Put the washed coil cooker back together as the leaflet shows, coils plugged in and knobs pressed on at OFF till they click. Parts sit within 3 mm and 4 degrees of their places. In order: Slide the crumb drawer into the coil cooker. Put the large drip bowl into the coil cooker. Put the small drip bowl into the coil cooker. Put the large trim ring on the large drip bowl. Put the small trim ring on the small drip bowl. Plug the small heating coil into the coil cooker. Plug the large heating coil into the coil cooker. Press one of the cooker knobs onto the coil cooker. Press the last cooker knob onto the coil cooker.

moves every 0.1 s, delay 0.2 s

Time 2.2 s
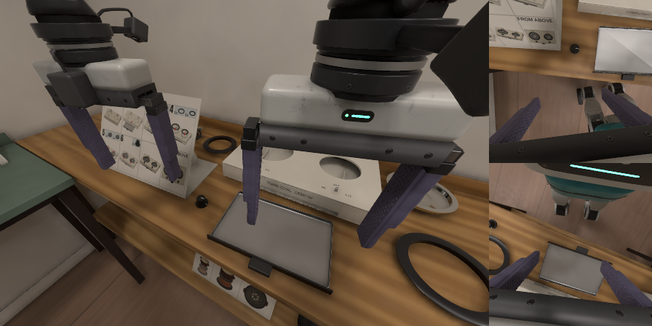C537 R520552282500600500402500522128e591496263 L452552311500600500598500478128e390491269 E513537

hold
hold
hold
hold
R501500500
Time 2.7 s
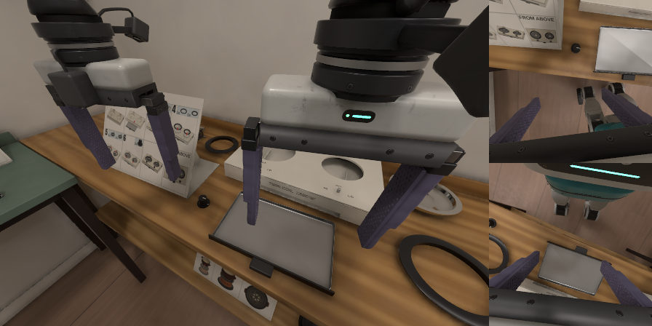C537 R520552282500600500402500522128e592496264 L452552311500600500598500478128e390491270 E513537

hold
R500500500
hold
R498506502500506500460 L493496504502499500500
R495518505500517500460 L481489512504496500500
R492526507500527500460 L470483519508493499500
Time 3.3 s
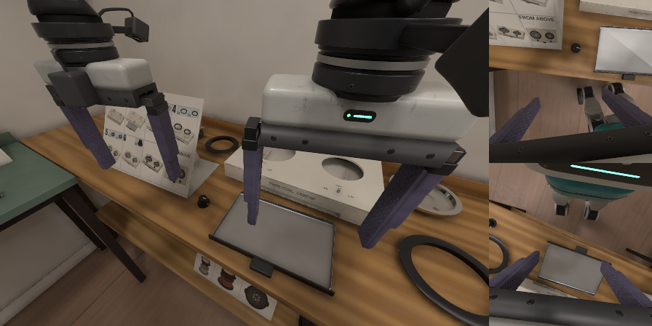C537 R519553283500600500403500526128e591496264 L451551312500600501598500479128e389491269 E513537

R491527508500534500500 L464479523511490499500
R491526507500537500460e491495501 L461478524513488501500
R492524507500538500460e491493500 L462478524514487502500
R493523507501538501472e491495501 L462477524514487502500
R493523507501538501500e491496502 L459476525514488502500
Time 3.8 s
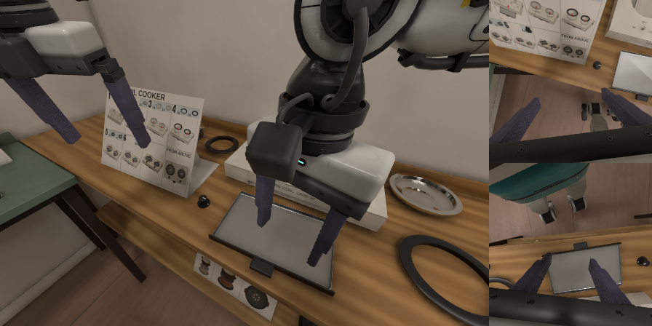C537 R515567286501600499437501578057e587495265 L432541323498598521600502498128e380497261 E513537

R493523506500539500500e488496502 L462479522511490503500
R492523506500539500500e486496502 L472484517506494502500
R493525507500538500500e486497503 L483490510503497501500
R493528507501538501500 L493496504
R494528506501533501500
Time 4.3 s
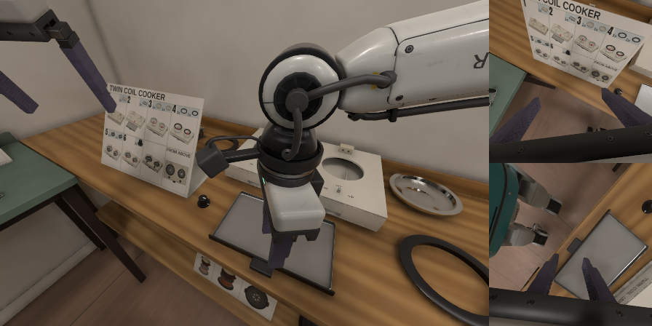C537 R511581290501600499506501600050e579493267 L415531333492593536599504513128e377500258 E513537

R496525503500522500500
R498517502500512500500
R499508501
L500499500
hold
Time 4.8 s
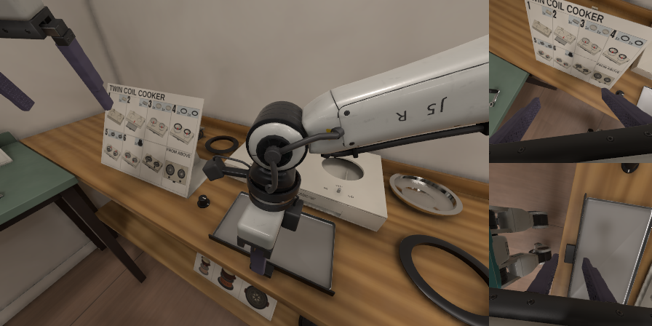C537 R509592292500600500542500591050e574494270 L415531334491593536599504514128e377500258 E513537

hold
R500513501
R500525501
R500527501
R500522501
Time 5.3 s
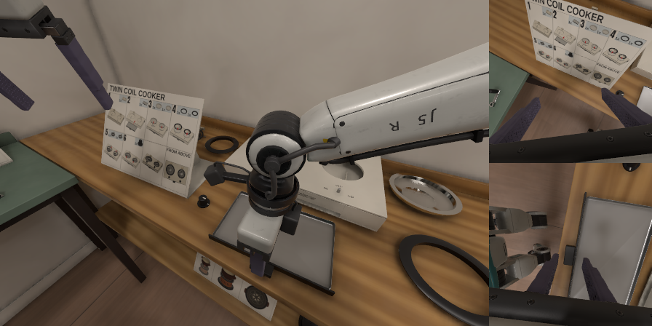C537 R509597292500600500541500591050e573496272 L415530334491593536599504514128e377500258 E513537

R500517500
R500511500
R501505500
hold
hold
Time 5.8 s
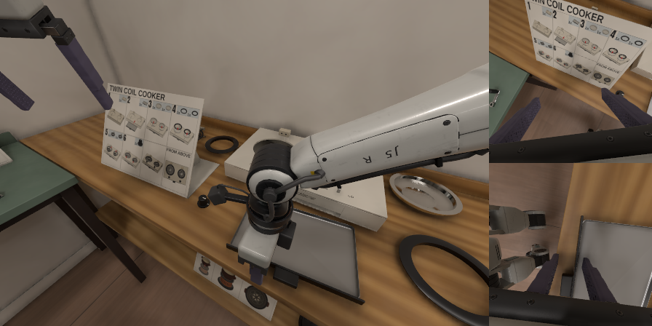C537 R509605292500600500541500591050e571500274 L415530334491593536599504514128e377500258 E513537

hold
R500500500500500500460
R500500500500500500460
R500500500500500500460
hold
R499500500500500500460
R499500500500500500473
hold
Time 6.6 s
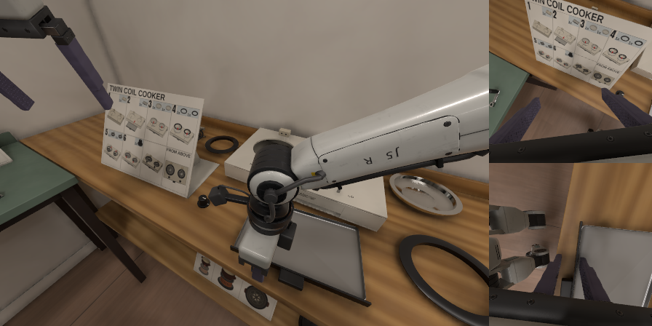C537 R509605292500600500541500591016e571500274 L415530334491593536599504514128e377500258 E513537

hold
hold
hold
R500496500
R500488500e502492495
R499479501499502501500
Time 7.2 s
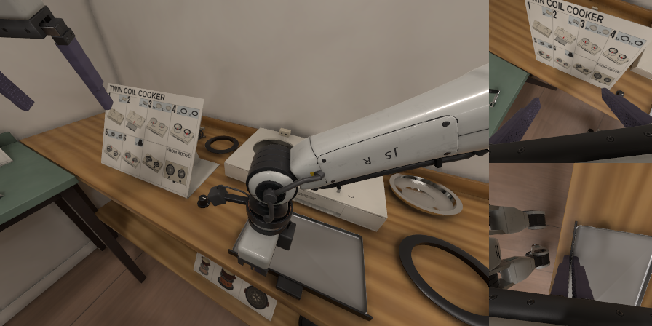C537 R509605292500600500541500591006e572500274 L415530334491593536599504514128e377500258 E513537

R497471502498505500500
R497479505498506500500
R501499509498506501500
R504509509498504501500
R503506505
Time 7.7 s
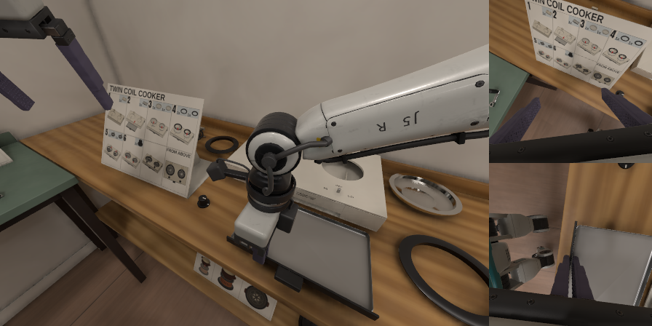C537 R508596295497600496549504587006e574498272 L415530334491593536599504514128e377500258 E513537

hold
hold
hold
R492499508
R483499515501500498500
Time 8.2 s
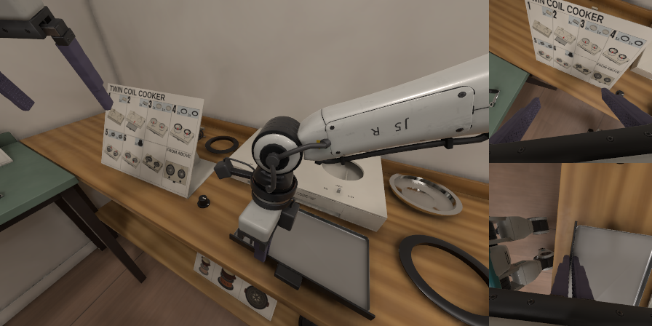C537 R509598296497600495550506587006e574499273 L415530334491593536599504514128e377500258 E513537

R477500520
R476500521
R481500517501501500500
R487499512
R493499506
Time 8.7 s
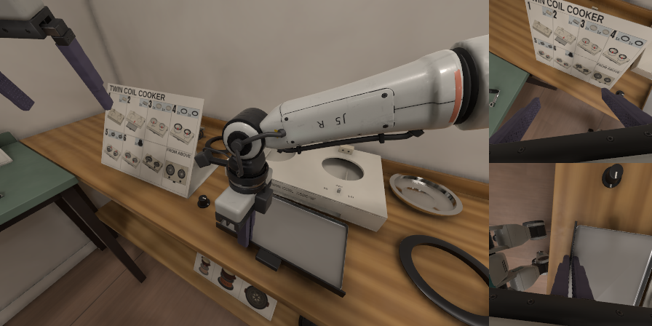C537 R498598305498600496550505586006e563504278 L415530334491593536599504514128e377500257 E513537

R498499501501500499500
R500499500
hold
hold
R502500501
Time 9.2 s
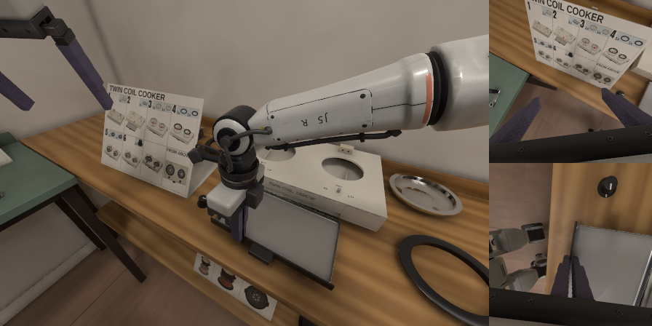C537 R496598307498600497551504586006e561504278 L415530334491593536599504514128e377500258 E513537

R504500503500500500500
R505499504
R505499504
R505499503501500500500
R505499503
R504500503
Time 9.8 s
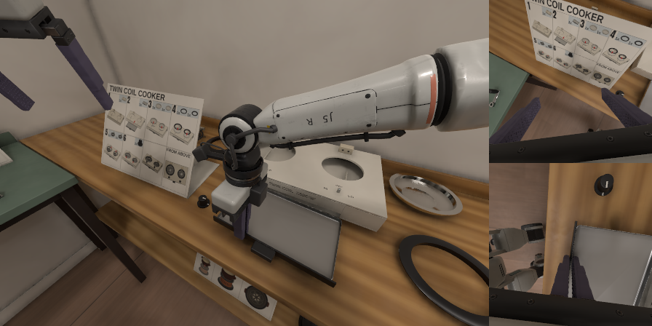C537 R498598308497600497550504586006e563505278 L415530334491593536599504514128e377500258 E513537

R502501504
R502502504
R502503504
R502504504
R502505504
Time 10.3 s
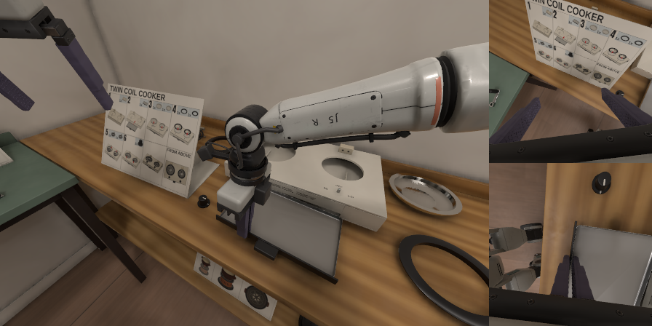C537 R499599309497600497550504587006e564506279 L415530334491593536599504514128e377500258 E513537

R502505505500501499500
R501504505
R500501505
R500498506
R499496507
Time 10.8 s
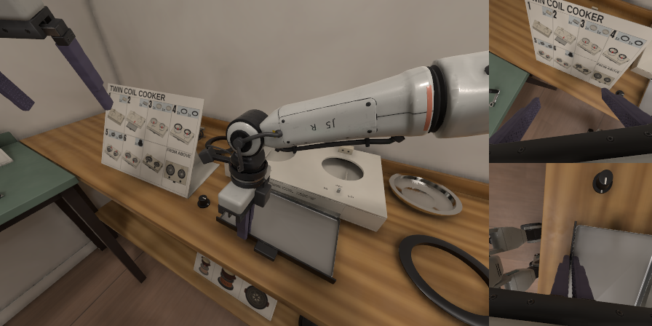C537 R499601310496600496549505587007e563507279 L415530334491593536599504514128e377500258 E513537

R498496508
R499496508
R499496508
R500497510
R501499512
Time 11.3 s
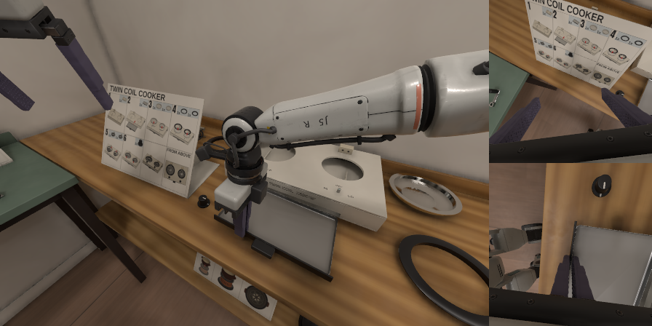C537 R498599311497600495549506587006e562508280 L415530334491593536599504514128e377500258 E513537

R500500501500500499500
hold
hold
hold
hold
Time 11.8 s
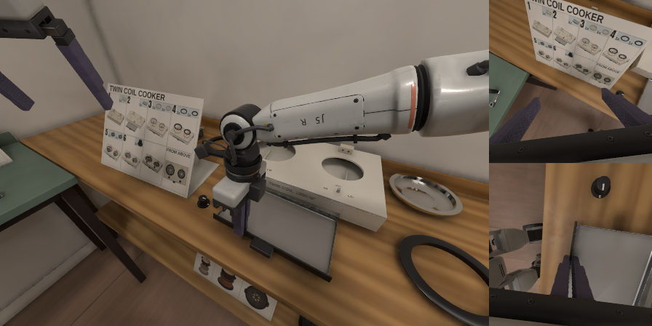C537 R497599310497600494550507586006e561508279 L415531334491593536599504514128e377500257 E513537

hold
R502498497
R503497494
R503498495
hold
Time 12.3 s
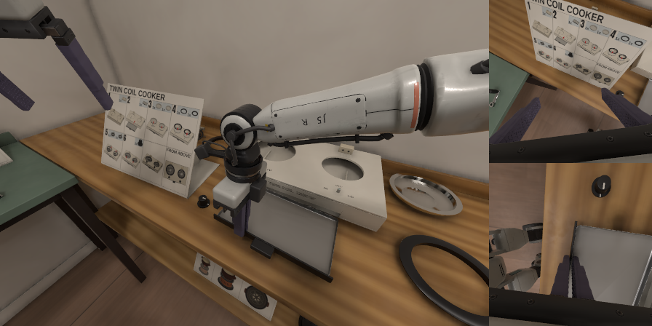C537 R498599309497600494550507586006e562507279 L415530334491593536599504514128e377500258 E513537

hold
hold
R500500500501500499500
R500501500503500499500
R500501501503500499500
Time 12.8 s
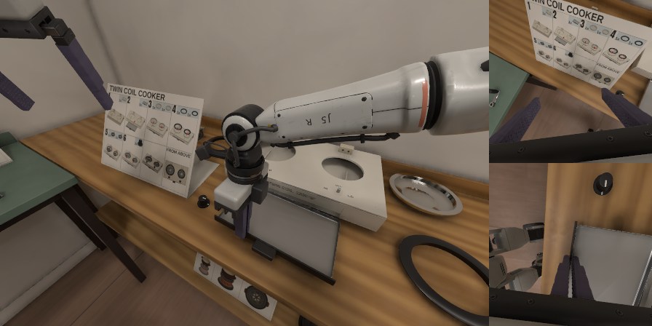C537 R498599309497600494550506586006e563507279 L415530334491593536599504514128e377500258 E513537

R501500504
R501499506
R501499506
R500499506
R501499508
